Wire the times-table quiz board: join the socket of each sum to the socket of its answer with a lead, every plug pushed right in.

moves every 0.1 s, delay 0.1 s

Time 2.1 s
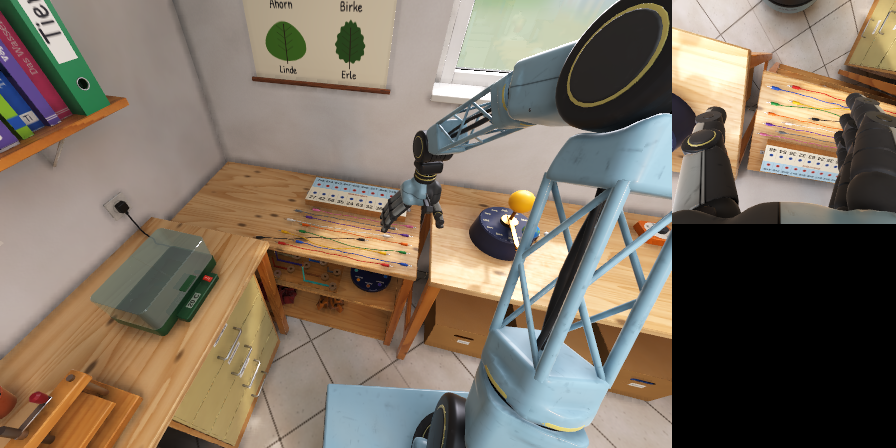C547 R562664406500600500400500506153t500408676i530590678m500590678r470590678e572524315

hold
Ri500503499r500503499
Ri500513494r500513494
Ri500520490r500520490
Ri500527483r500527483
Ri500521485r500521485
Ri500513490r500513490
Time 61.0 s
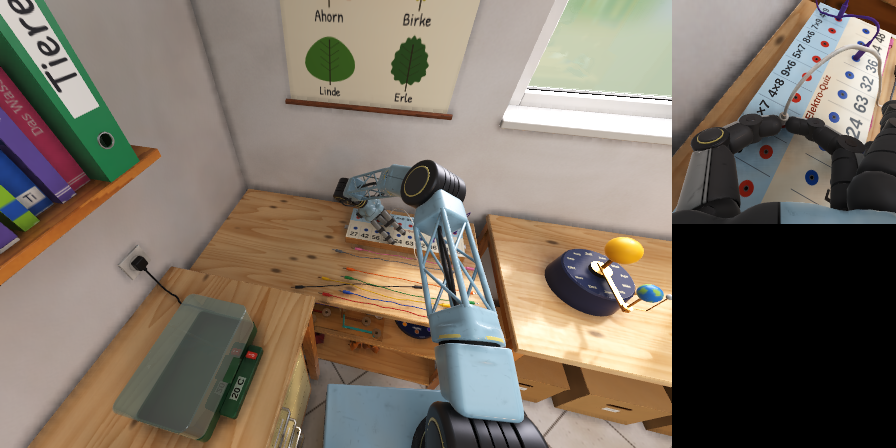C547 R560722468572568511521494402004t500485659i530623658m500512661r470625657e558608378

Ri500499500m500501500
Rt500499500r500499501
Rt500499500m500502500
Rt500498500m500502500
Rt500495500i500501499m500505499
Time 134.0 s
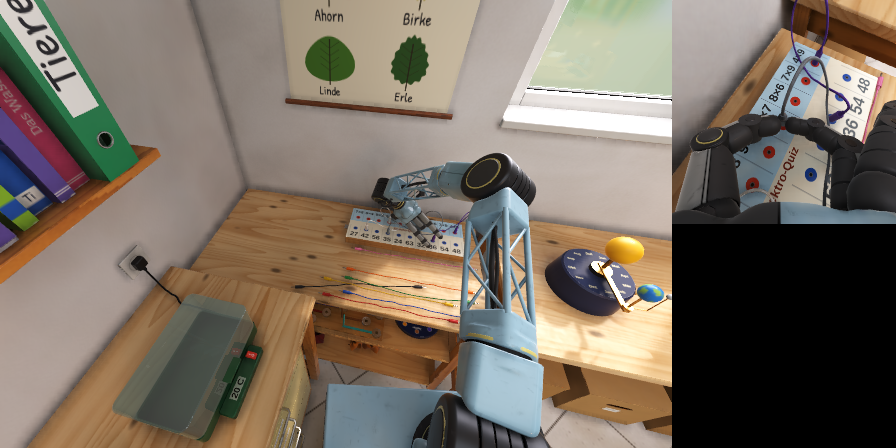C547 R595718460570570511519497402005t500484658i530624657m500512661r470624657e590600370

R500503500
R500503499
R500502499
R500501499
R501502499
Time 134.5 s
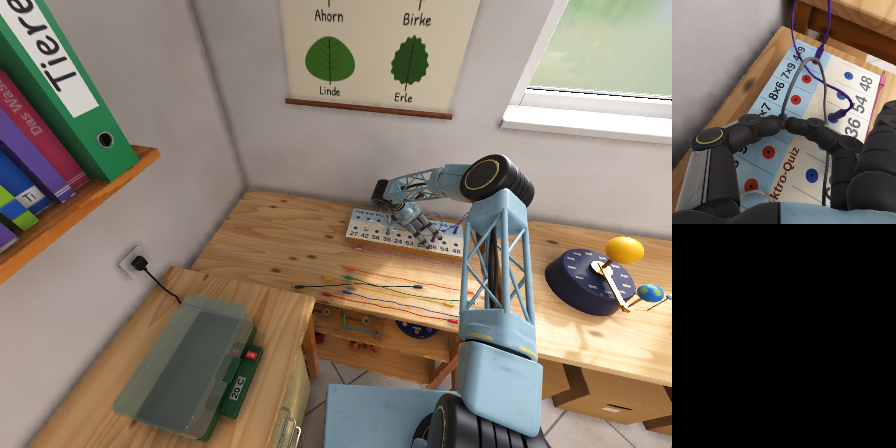C547 R595719460570570512519497402005t500484658i530624657m500512661r470624657e590601370

R501502498
R501502498
R500503498
R500504499
R500505499
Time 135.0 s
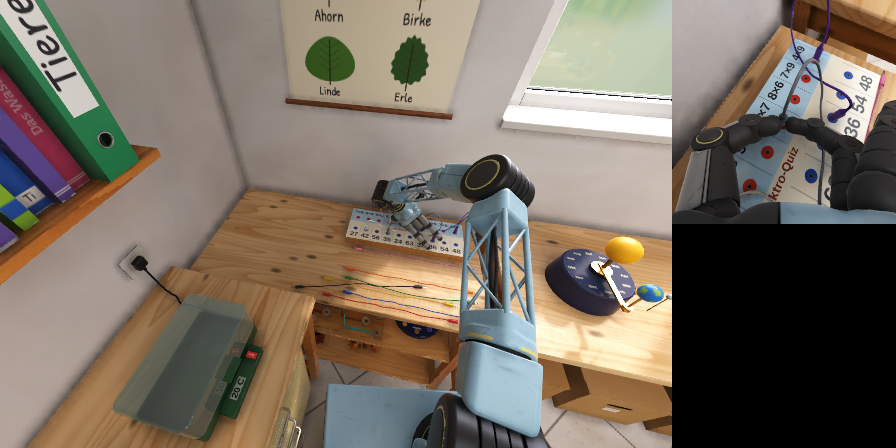C547 R595720459571570512519497402005t500484658i530624657m500512661r470624657e590601370

R501505500
R501503500
hold
hold
Rt500511494i500502498m500482489r500501499
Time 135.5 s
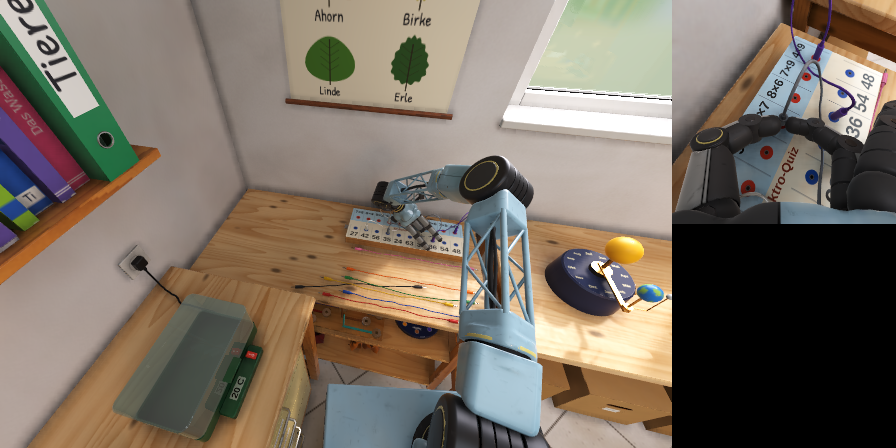C547 R595721459570570512519497402004t500484658i530624657m500512661r470624657e590601371

Rt500503498i500501499m500494497
Rt500499500i500501500m500501500r500499500
Ri500501500r500499501
Rt500499500
R500500500t500498500m500502500
Rt500496500i500502498m500504500
Rt500496500m500506500
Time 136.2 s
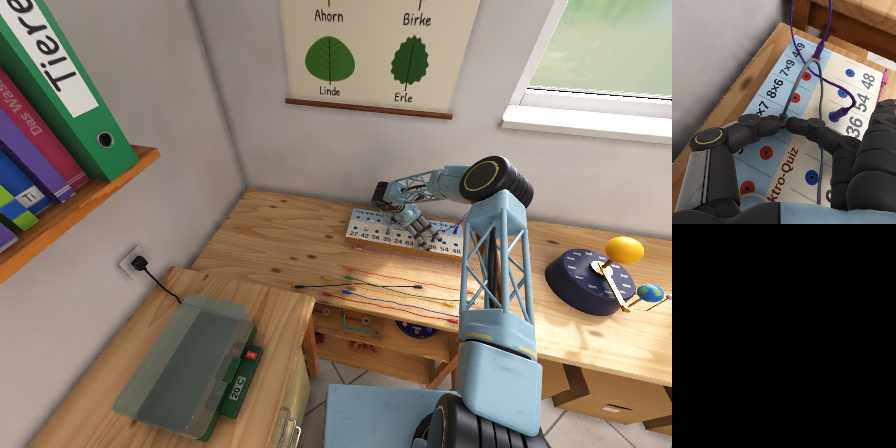C547 R596721459570570511519497402007t500483658i530620661m500513661r470624657e590602371

Rt500498500
Rm500502499r500501500
R501499500i500505496
R502495500498498500500
R504491500497497500500
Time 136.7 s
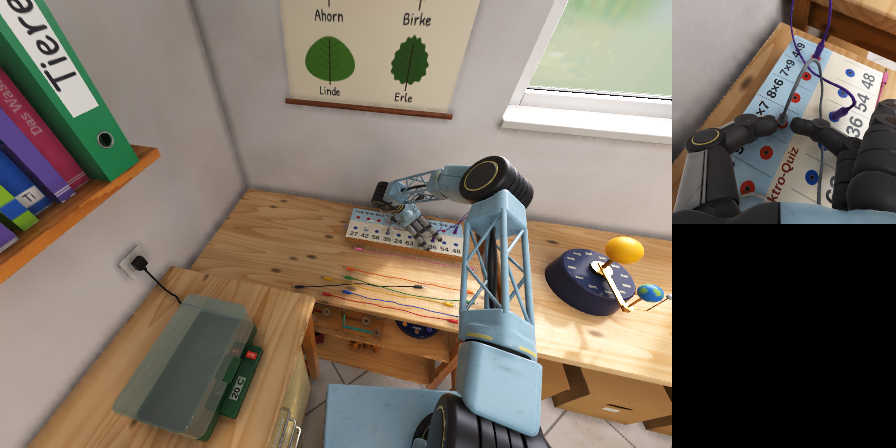C547 R595721459570570511519497402015t500480658i530621661m500518660r470625657e590602371

R505490500496497500500
R506493500496497500500
R504496501
hold
hold
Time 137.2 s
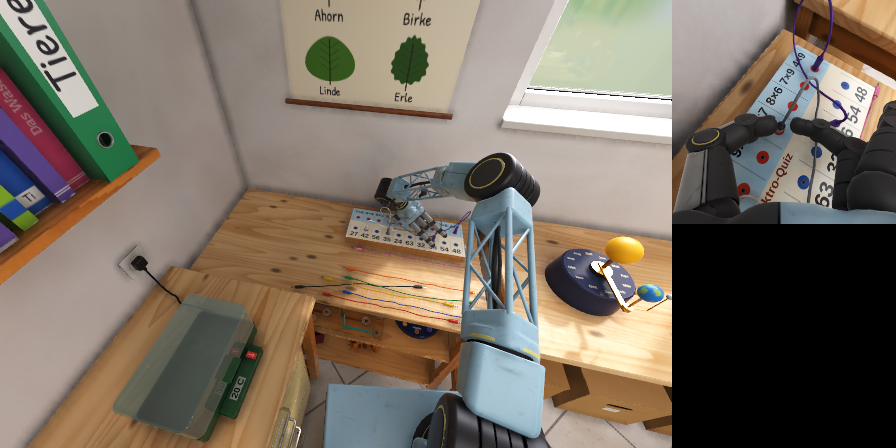C547 R598717459570571511524491403015t500480658i530625657m500518660r470625657e592599369

hold
Rt500502500m500498500
Rt500505500m500495500
Rt500505500
Rt500504500m500495500
Rt500499500m500495500
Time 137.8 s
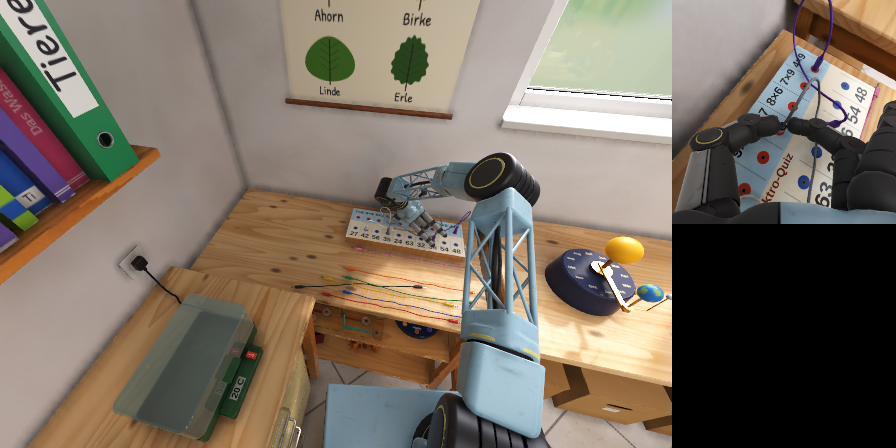C547 R598717459570571511524491403007t500483658i530625657m500513660r470625657e592599369

Rm500495500
Rt500503498i500499501m500495498r500499501
Rt500510495i500496504m500488492r500496504
Rt500516491i500493506m500480486r500493506
Rt500517490i500491507m500478484r500491508
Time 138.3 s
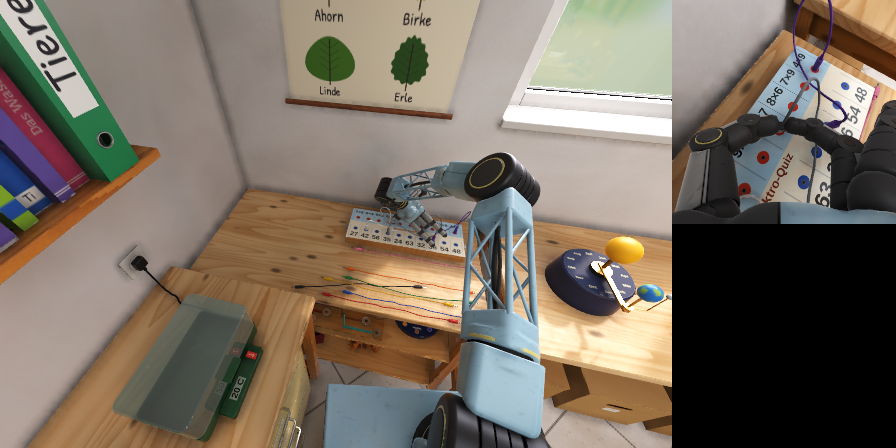C547 R598717459570571511524491403004t500483659i530623659m500510660r470623659e592599369

R500501499i500491507m500480487r500491507
R500503499t500516490i500494504r500493505
R500506499i500497502r500494504
R500509500r500494504
R500510500r500494504
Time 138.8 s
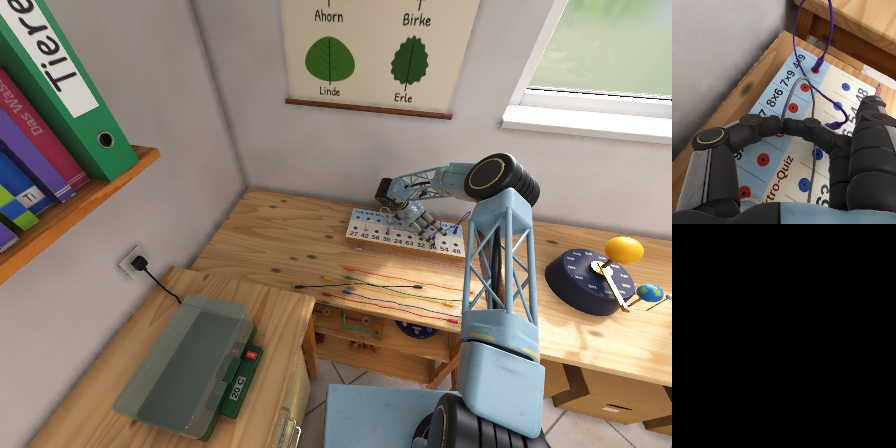C547 R598718460570570511524492403000t500485658i530606672m500507657r470610669e592599370

R500511499
R500512499
R500513499
R500511499
R500510499
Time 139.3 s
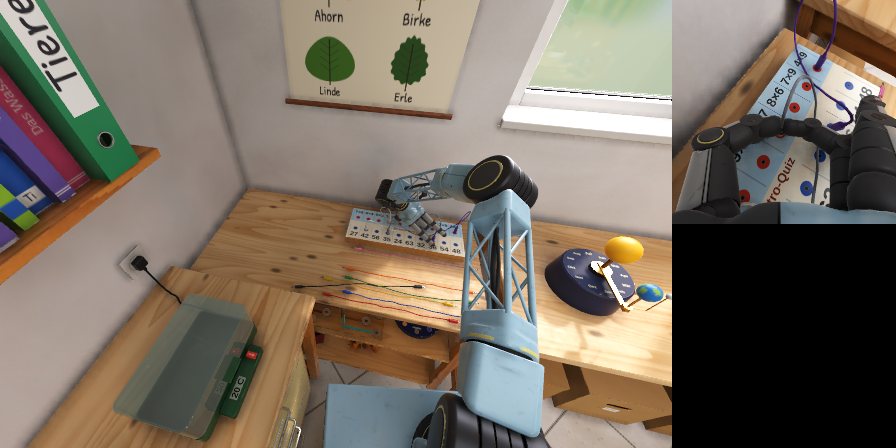C547 R599720460570570511524492403000t500486657i530605672m500507656r470605672e592601370

hold
hold
R500505499t500514493i500504497m500481491
R500501500t500510495i500509494m500487495r500506496
R501500500t500503499i500510493m500498501r500510493
R499498500t500499500i500516488m500505503r500517487
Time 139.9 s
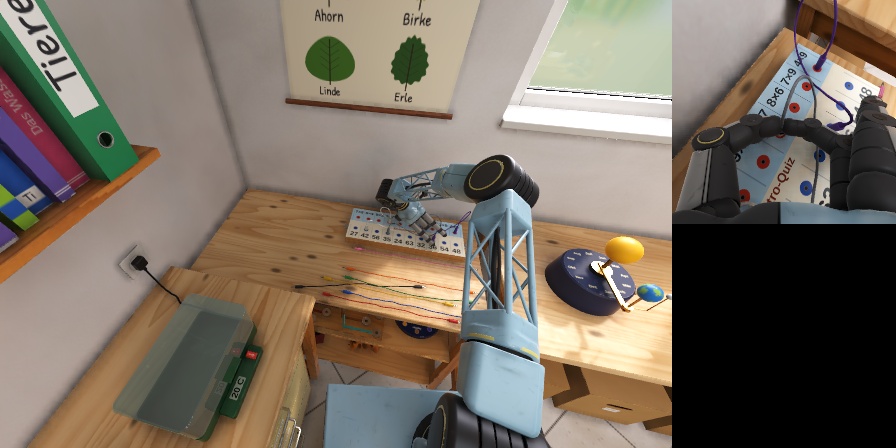C547 R599719460570571511524492403000t500486657i530606671m500507657r470606672e592600370

R493494498t500499500i500510492m500506503r500514488
R485487496m500505503r500510492e497492499
R476475493i500506495
R471465492499500503500m500501500
R470457492497500510500m500499499
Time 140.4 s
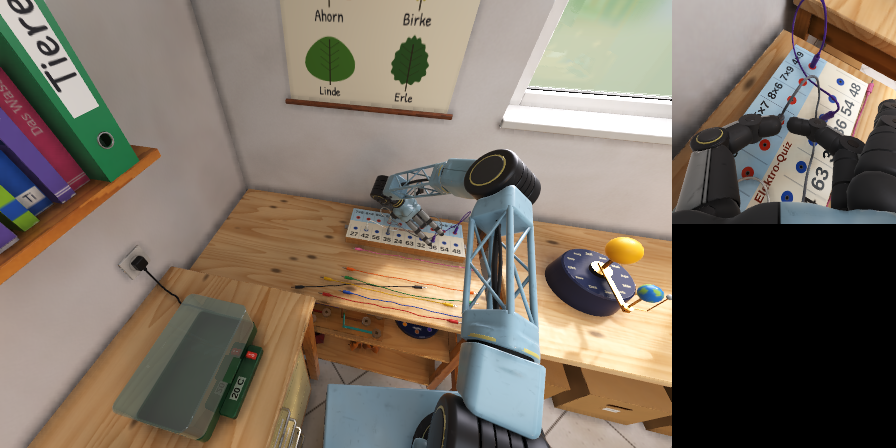C547 R592712458570571511524491403006t500484658i530622659m500514661r470625657e591597369

R473454493495500517500
R477454493494500522500
R479456494493501525500
R482455494493501526500e535488478
R487452494493500525500
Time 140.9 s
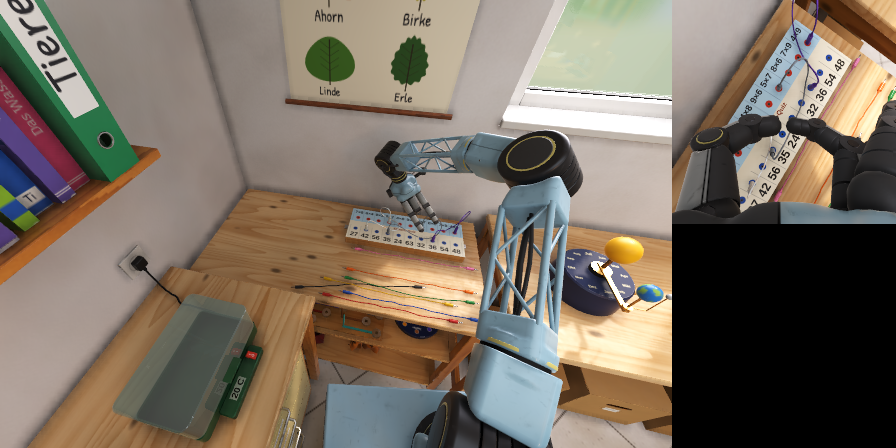C547 R578689454543590504527492404006t500484658i530624657m500513660r470624658e599581360

R496450490495500519500
R505452486497501511500
R523470478498506504500
R540488472499512500500
R549500470500518498500
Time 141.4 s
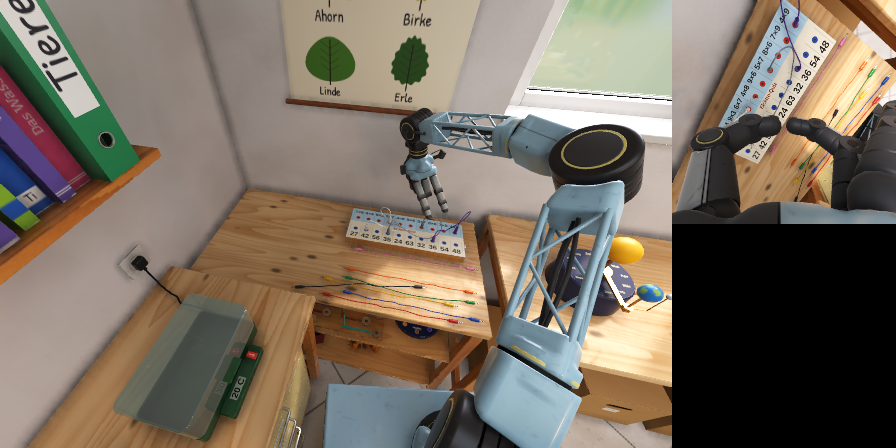C547 R581669446522597498524493403006t500484658i530624657m500513660r470624658e612572348

R548500470501521497500
R545500471501523497500
R543500472502524497500e515489478
R542502473502524496500e514490479
R541504474502525496500
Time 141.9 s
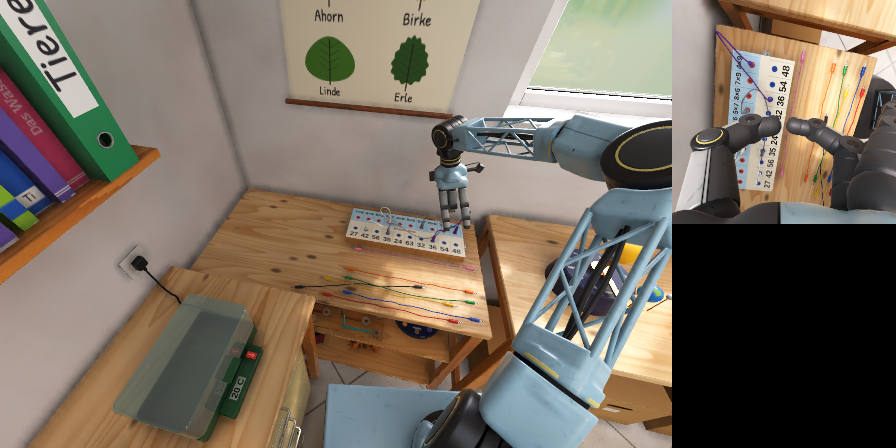C547 R605669431525596492484496401006t500484658i530624657m500513660r470624658e621564334

R539507475502526497500
R538513476502526498500
R536520477502526499500
R533525479502527500500
R528531482502527501500
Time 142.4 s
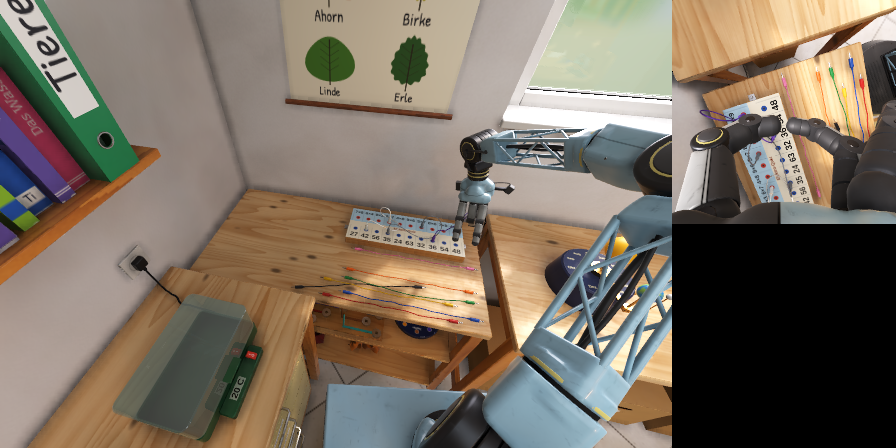C547 R623675419524596485444501417006t500484658i530624657m500513660r470624658e628562325

R525536485501526502500
R520542489500525503500
R515545492500525503500e517530506
R510548494500524503500
R508549496499523504500
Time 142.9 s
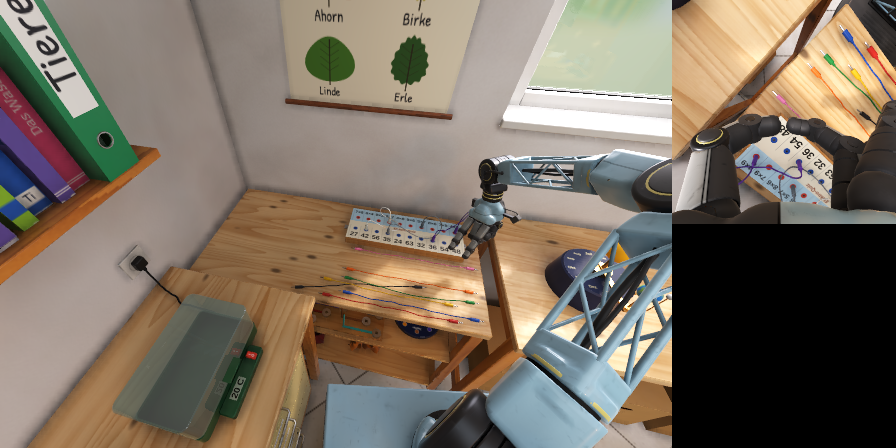C547 R635697411510597477410499456006t500484658i530624657m500513660r470624658e636572325

R504547498498520504500
R502544499498516504500
R500535500499511503500
R501524500500507502500
R500512500500503501500
